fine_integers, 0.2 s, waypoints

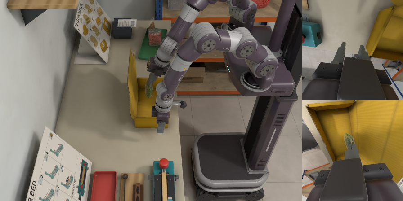R 507 79 197, 36 0 -93, 93 3 36, 2. L 469 282 114, 7 0 -100, -2 -100 0, 42. Base. Camera 532 1272 1344, -2 -68 -73, -100 2 0
50694,7853,19747,19893,20501,3660,188,46907,28202,11439,-31382,319,-1104,4197,0,0,0

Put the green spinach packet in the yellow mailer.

51803,12830,17747,20343,19914,3933,0,46907,28178,11441,-31393,320,-1104,4197,-16,61,3
